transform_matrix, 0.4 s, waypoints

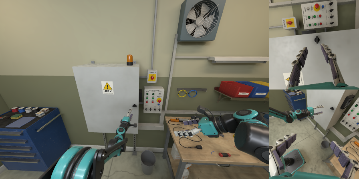R 455 -227 1413, 49 61 -63, 71 -69 -11, 116. L 787 68 1260, 98 -21 -1, -4 -11 -99, 50. Camera 67 3 1791, 93 4 -37, 4 -100 0
right matrix: 0.501 0.714 0.489 0.455 0.393 -0.691 0.606 -0.227 0.771 -0.111 -0.627 1.413; gripper: 0.116
left matrix: -0.210 -0.038 0.977 0.787 -0.971 -0.108 -0.213 0.068 0.114 -0.993 -0.014 1.260; gripper: 0.050

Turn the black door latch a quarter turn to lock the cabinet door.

right matrix: 0.499 0.715 0.489 0.455 0.393 -0.690 0.608 -0.228 0.772 -0.111 -0.626 1.413
left matrix: -0.001 0.002 1.000 0.869 -1.000 0.002 -0.001 0.042 -0.002 -1.000 0.002 1.246
